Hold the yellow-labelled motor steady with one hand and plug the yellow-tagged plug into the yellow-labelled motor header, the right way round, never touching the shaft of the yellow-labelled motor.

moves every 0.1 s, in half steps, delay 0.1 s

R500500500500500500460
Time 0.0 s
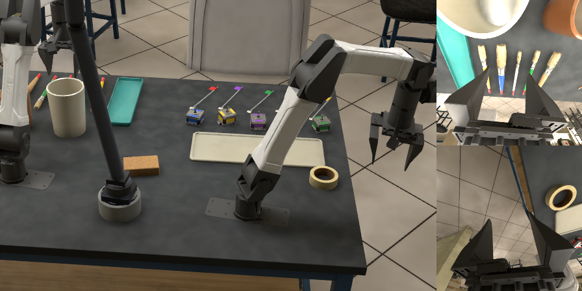C534 R617734581501600499402501518075 L398732671500600498401501517075

R495500509500500500460
R490498521500502500462
R477496545503506501500
R465492573504508500500
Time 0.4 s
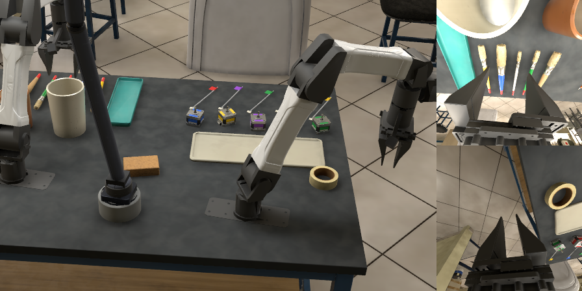C534 R616734583501600499402501519026 L398732671500600498401501517075

R451490600504510500500
R442488618505512497500
R437484627507514496500
R437482631508514498500
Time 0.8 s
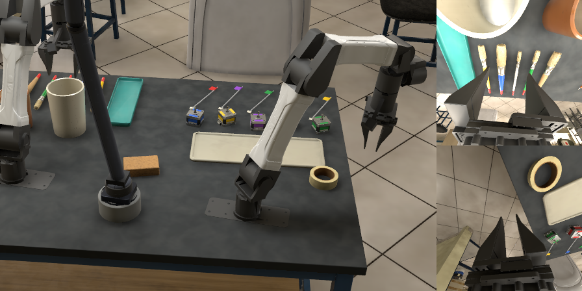C534 R608734599501600501403500524026 L398732671500600498401501517075

R437484631508514498500
R439494626508514498500
R436504623511514499500
R437508625513514498500
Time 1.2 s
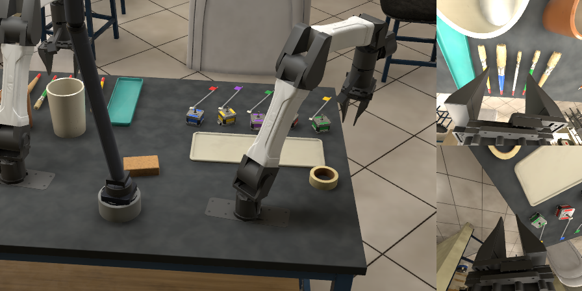C534 R595731625504600508406501534026 L398732671500600498401501517075

R442510627513514496500
R449512623515514495500
R456518615513512496500
R462524608509512496500
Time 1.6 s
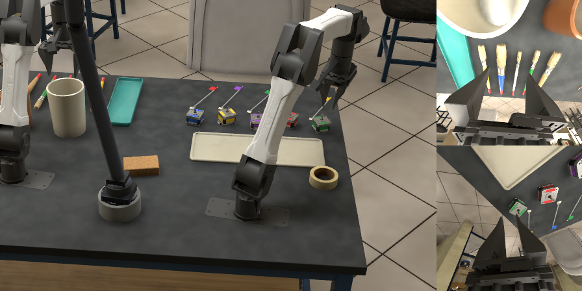C534 R585733647507598516410500543026 L398732671500600498401501517075

R468534594504510498500
R474544575498508501500
R480548554493504504500
R485550537488502503500
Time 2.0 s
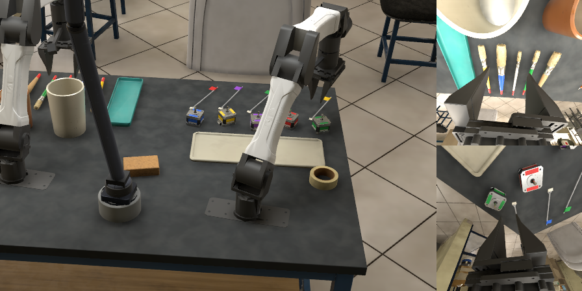C534 R579739664509598518412499548026 L398732671500600498401501517075

R489542523488502503500
R493534512491502504500
R495522507493502504500
hold
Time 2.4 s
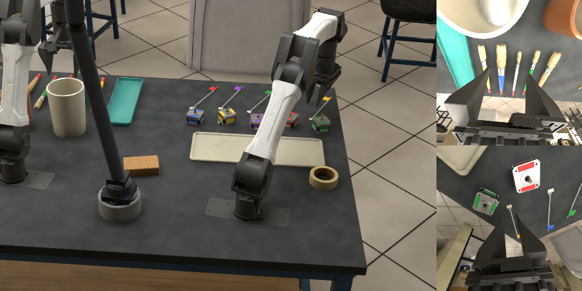C534 R578745668507599513413500549026 L398732671500600498401501517075

hold
R496508502
hold
hold
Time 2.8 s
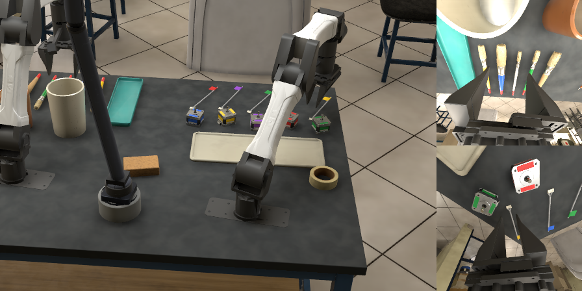C534 R578745668507599513413500549026 L398732671500600498401501517075

R496510502
R499516503496500500500
R501524506496498500500
R503538510494496501500
R503546510492496502500
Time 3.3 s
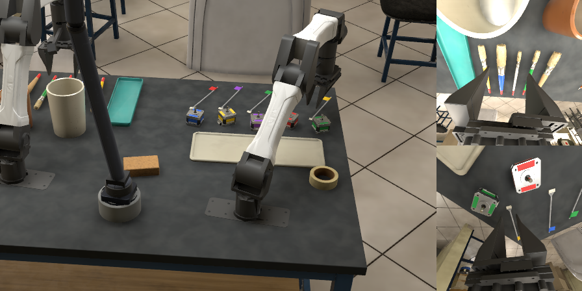C534 R578747669507599512413500549026 L398732671500600498401501517075

R505552511490494503500
R505550511492494502500
R504546507492494502500
R499538503
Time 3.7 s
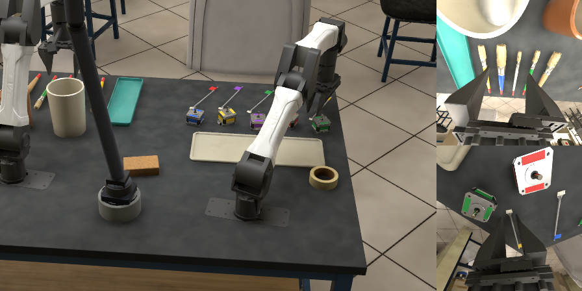C534 R580755671505599509412501547026 L398732671500600498401501517075

R501528502496496500500
R500520500
R500516500
hold
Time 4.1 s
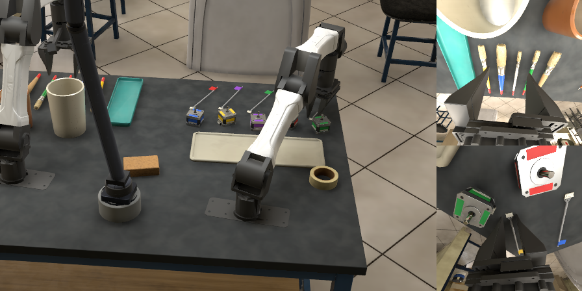C534 R580759671505600507411501546026 L398732671500600498401501517075

R496514497
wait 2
R496516497496498500497
hold
R496514497496498500497
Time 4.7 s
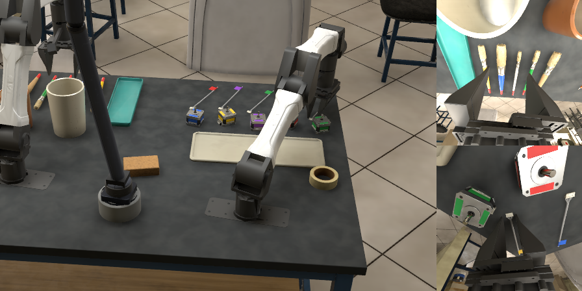C534 R580759671505600507411501546023 L398732671500600498401501517075

hold
R496514500498498501497
hold
R495514498496498502497
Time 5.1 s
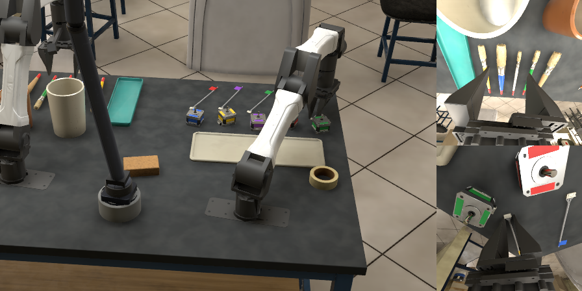C534 R580759671505600507411502546017 L398732671500600498401501517075

hold
R495514498496498502497
hold
hold
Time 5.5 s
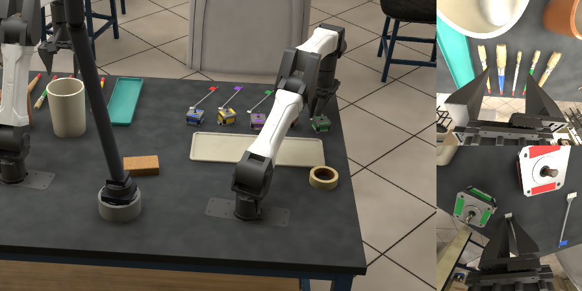C534 R580759671506600507411502546013 L398732671500600498401501517075

hold
R493506499498498501496
R493494499502498499500
R492472493505498497500
R490444489510498493500
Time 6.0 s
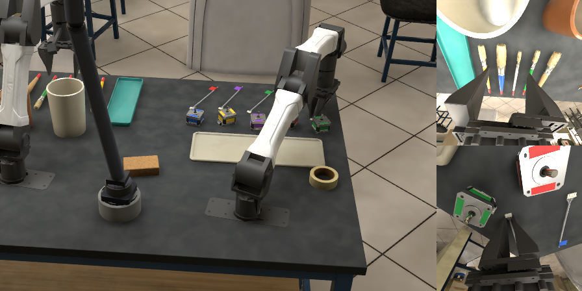C534 R580759671506600507411502546013 L398732671500600498401501517075

R486416489513496491500
R483396488517494489500
R472396471512486492500
R462408450506478495500
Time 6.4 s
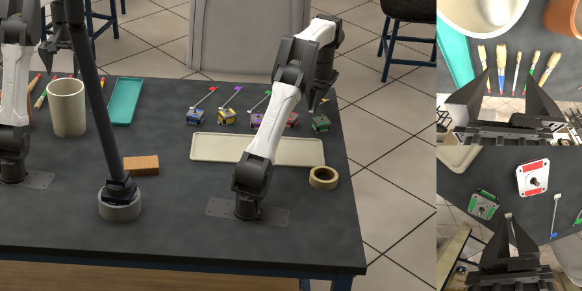C534 R578748668508599511411503545013 L398732671500600498401501517075

R445428424497466499500
R434444406493456499500
R422460396493446499500
R415470390493442499500
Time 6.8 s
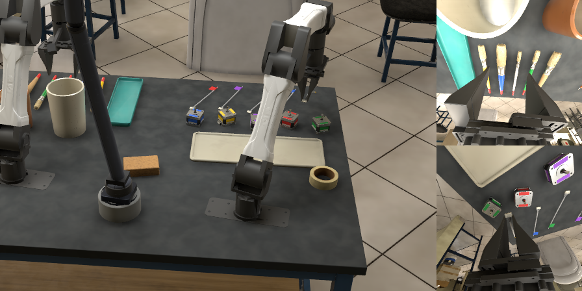C534 R568735655507599511404504527013 L398732671500600498401501517075

R407482392494438501500
R399492398496436500500
R389500410496436500500
R382504422497438499500
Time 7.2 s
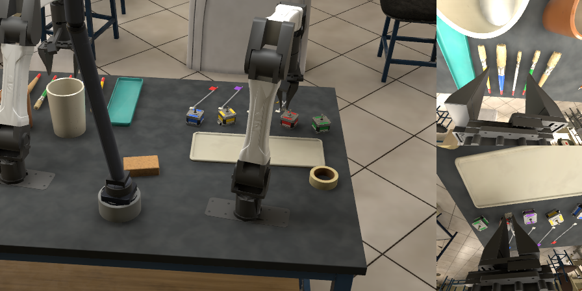C534 R551730635503600508401504488013 L398732671500600498401501517075

R374508444500440500500
R367512456503442501500
R364516473503442501500
R363520485502444499500
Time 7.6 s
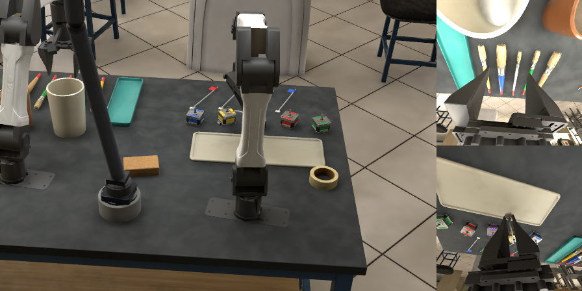C534 R527732624500600507413504451013 L398732671500600498401501517075

R363524494502448499500
R369534497499452498500
R373542509499458498500
R375546517502462499500
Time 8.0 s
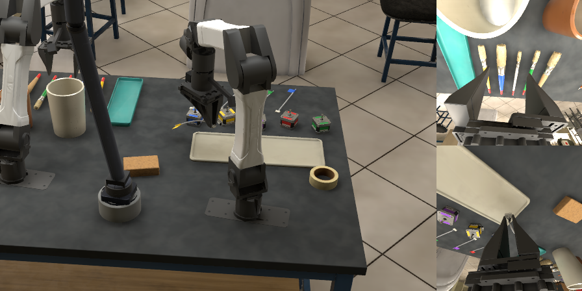C534 R502737622497600507435504424013 L398732671500600498401501517075

R379550522502468499500
R385552521502474499500
R395556518502480499500
R410560513502484499500
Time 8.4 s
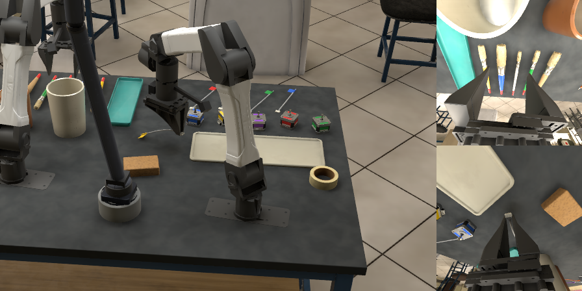C534 R480746625496600506453504412013 L398732671500600498401501517075

R433556508500488500500
R450550507
R466540503499498498500
R479532502
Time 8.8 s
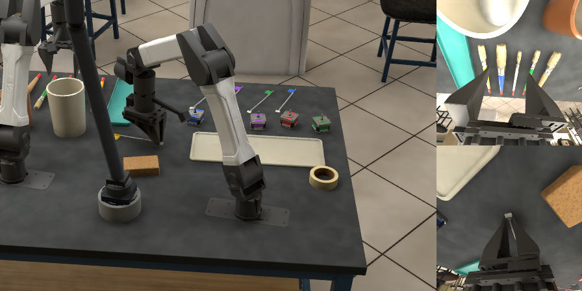C534 R467756626495600506461504408013 L398732671500600498401501517075

R487522502
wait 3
R490516503
hold
hold
R490514503500500500540 L500500500500500500460
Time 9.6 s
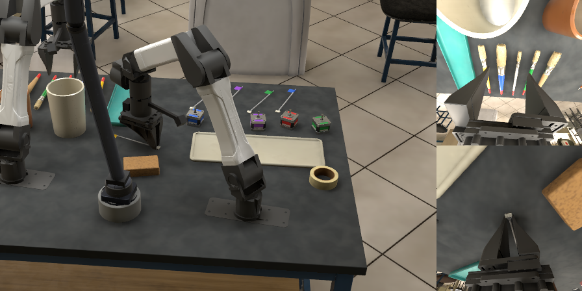C534 R465758626496600505461503408013 L398732671500600498401501517075

R490514503500500500540 L500500500500500500460
R491516500500500500538 L498500501500500500460
L498500501500500500475
L500500500
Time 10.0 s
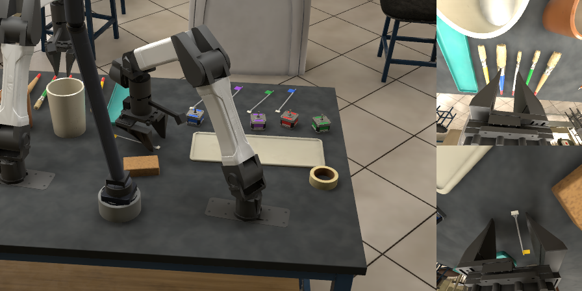C534 R466758629498599511462509408065 L398732671500600498401501517024

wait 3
R487516478
R487508478
R489494477
R491472478
R497444490494496505500 L508500498500502500500
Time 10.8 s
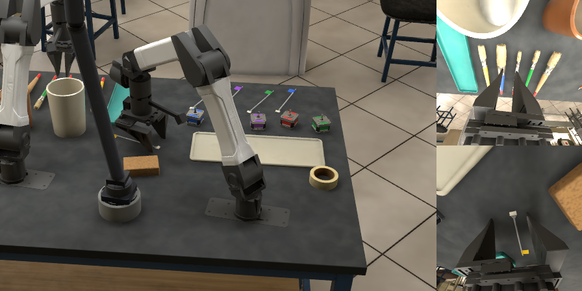C534 R466757628498600507462506408066 L398732671500600498401501517024

R506416504499492507500 L524500495502508499500
R522402518503484510500 L554496491506516499500
R544404534504476513500 L589490485510526497500
R568422551505468515500 L617486476513536496500
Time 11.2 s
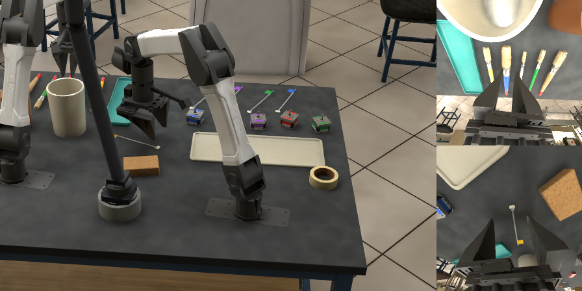C534 R469745628496600505469504405066 L404732671501600499403501524024

R585442563504460513500 L634486465515542495500
R596458569504452513500 L640488454517546494500
R606472571503450512500 L637488444517552489500
R612480574501448511500 L630490434518558487500
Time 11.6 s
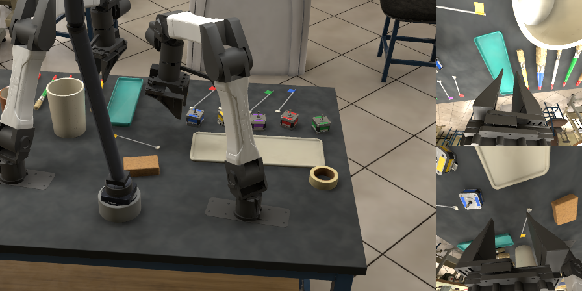C534 R485736641487599505495505400066 L430731664506600507414501550024

R615488575498450510500 L622494427520564481500
R605496578498452510500 L617500420521568479500
R592512573497456508500 L610504419517570476500
R576528559495462504500 L594510425515570472500
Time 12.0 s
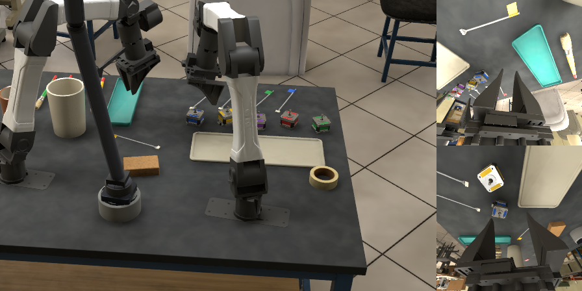C534 R506734656480598501527506404066 L453732651521597514442501581024

R560538544495470504500 L574516428512570470500
R543534532495480504500 L556520428510570466500
R525524519496488502500 L548520430507570465500
R512512512498494501500 L536524433505566464500
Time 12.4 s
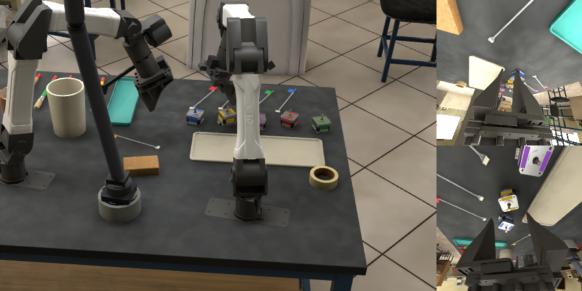C534 R516740663479598495544505410066 L467736638544589505483503599024

L527534438502564463500
R504506505 L515544444500558464500
R504508503 L507550454497552466500
L500544464496540473500
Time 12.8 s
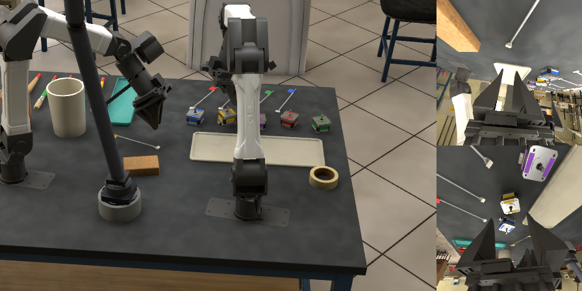C534 R517741664479598495545505411066 L471744627561578485523501597024

L496530482497526479500
L495516494498514487500
L496510495499508494500
hold
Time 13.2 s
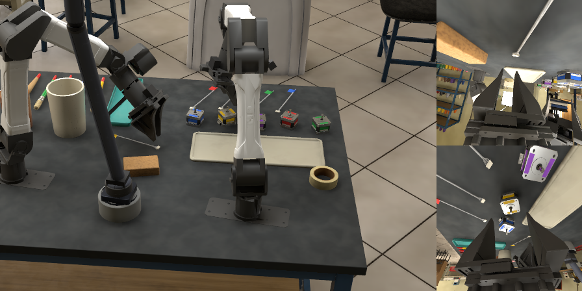C534 R517741664479598495545505411066 L471749624566570473538500593024

hold
L497504499499502498500
L497504499
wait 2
R501510502498498501500 L496512502
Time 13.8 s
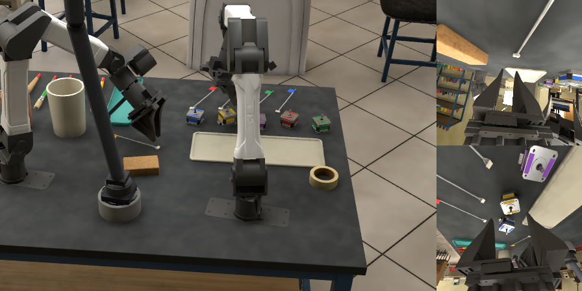C534 R517741664479598495545505411066 L471749624566570472539499592024

R500516500 L496522506499502498500
R498530496496496502500 L497534508500504496500
R498544492494496501500 L497542508
R497552490493496499500 L496542506499504498500
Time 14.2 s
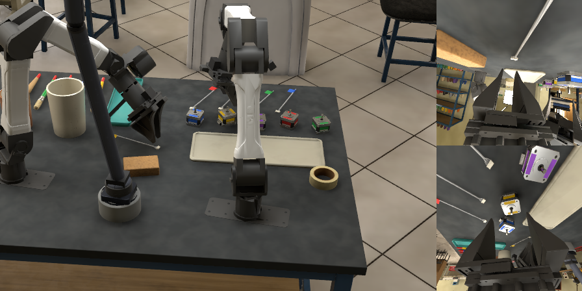C534 R517742665479598495547506412066 L471751625567569472540498592024

R496552491493496499500 L498534505
R494554492496494500500 L499522503499502498500
R492554493496494500500 L497516499
R493546495496494500500 L495514498
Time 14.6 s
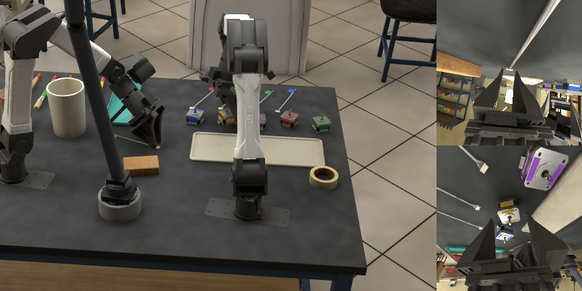C534 R516749663479597492548503412066 L471756626568568472541497591024

R494534496 L495514498496502502500
R496522495497496499500
R495518494
hold
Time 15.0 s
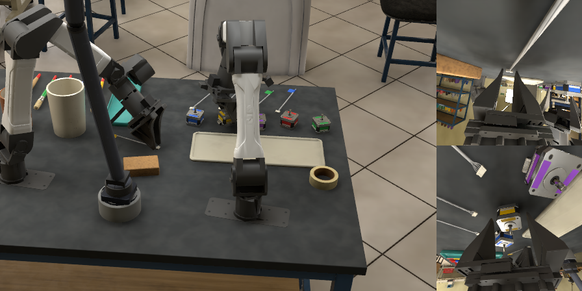C534 R516754663479597491550503413066 L471757626568568471541497591024

hold
hold
L506492504499496498500
L512478507498494496500
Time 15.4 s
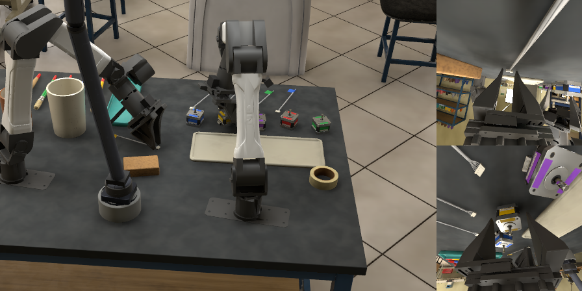C534 R515755663479597491550502413066 L471757626568567471541497591024

L512476510500494496500
hold
L507492505499498498500
L504500503498498501500
L504504503
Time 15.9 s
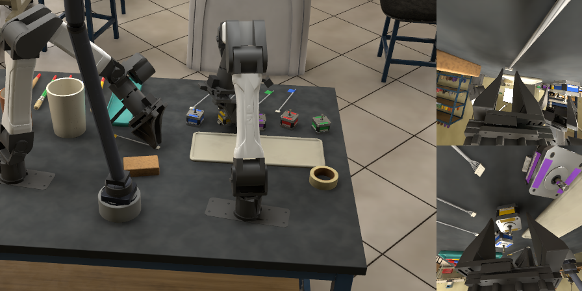C534 R515755663479597491550502413066 L471756626569567472539499592024

L502506504498500501500
L504508503
hold
hold
hold
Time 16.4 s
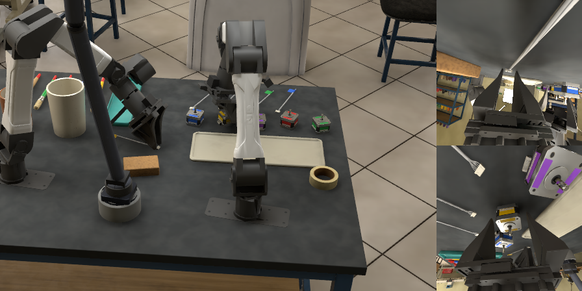C534 R515755663479597491550502413066 L471757626568567471539500592024

hold
L504492500503502496500
L506482499505506493500
L505480502
L504484500
L503496496499502498500
L501506497497502499500
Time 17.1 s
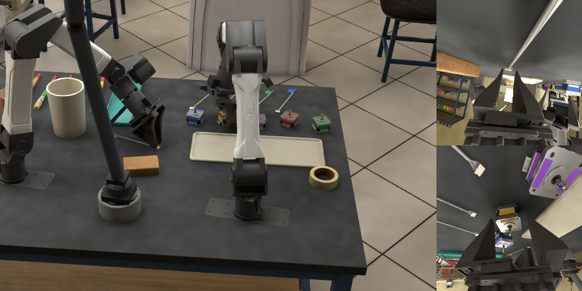C534 R515755663479597491550502413066 L472756626569567471540498592024

L500510496496502502500
L502512495
L499510498
hold
hold
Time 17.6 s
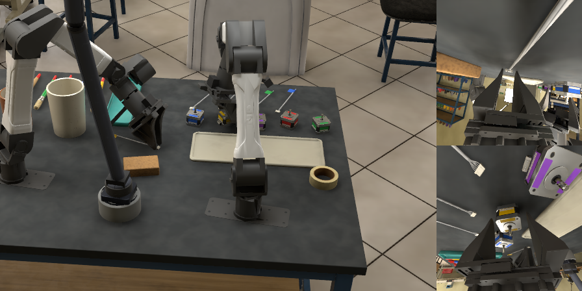C534 R515755663479597491550502413066 L472757626568567470541499591024

hold
L501506497
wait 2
L499506498498502501497
hold
L500506496498502501497
hold
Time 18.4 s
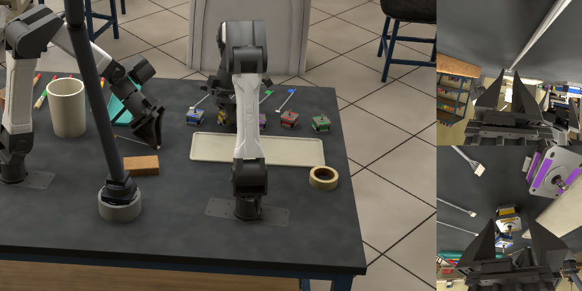C534 R515755663479597491550502413066 L472757626568567470541499591018

L499506498498502501497
hold
L500506496498502501497
hold
